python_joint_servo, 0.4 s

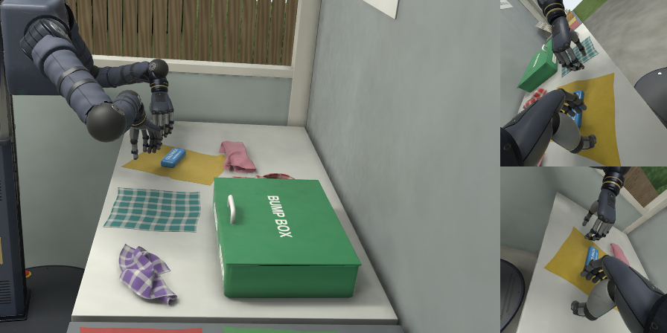R joints 49 58 -87 136 34 -51 31, 332 -99 83, 0 0 -100, 56 83 0, 52, tips 15 14 124, 21 81 126, 4 80 125, -13 81 121, -27 83 109. L joints 20 33 -32 113 67 -82 -45, 400 101 78, 1 0 -100, 0 100 0, 52, tips 15 -14 124, 21 -80 125, 4 -81 125, -13 -81 122, -28 -83 109. Torso joints 748. Base. Camera 187 -1924 832, 25 89 -39, 97 -23 8
right.servo_j([0.859, 1.006, -1.520, 2.375, 0.593, -0.889, 0.544])
right.gripper.move(0.052)
right.move_thumb(0.015, 0.014, 0.124)
right.move_index(0.021, 0.081, 0.126)
right.move_middle(0.004, 0.080, 0.125)
right.move_ring(-0.013, 0.081, 0.121)
right.move_little(-0.027, 0.083, 0.109)
left.servo_j([0.343, 0.575, -0.567, 1.979, 1.169, -1.440, -0.793])
left.gripper.move(0.052)
left.move_thumb(0.015, -0.014, 0.124)
left.move_index(0.021, -0.080, 0.125)
left.move_middle(0.004, -0.081, 0.125)
left.move_ring(-0.013, -0.081, 0.122)
left.move_little(-0.028, -0.083, 0.109)
torso.move(0.748)
base.move(0.000, 0.000, 0.000)

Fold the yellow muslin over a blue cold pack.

right.servo_j([0.800, 0.812, -1.535, 2.316, 0.482, -0.987, 0.604])
right.gripper.move(0.051)
right.move_index(0.021, 0.081, 0.125)
right.move_little(-0.027, 0.082, 0.109)
left.servo_j([0.381, 0.596, -0.588, 1.874, 1.294, -1.520, -1.076])
left.move_thumb(0.015, -0.013, 0.124)
left.move_little(-0.027, -0.083, 0.109)
